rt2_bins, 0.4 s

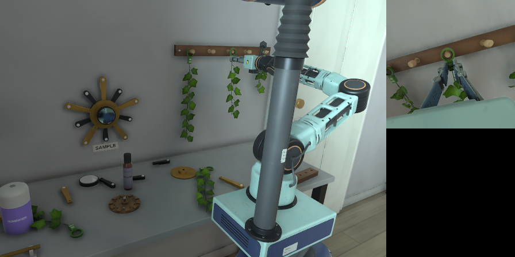R 676 -325 507, 100 0 0, 0 -100 0, 16. Base. Camera -498 604 635, 81 -49 -32, -50 -86 5

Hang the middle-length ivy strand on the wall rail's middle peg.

0 149 129 125 128 128 128 232 128 128 128
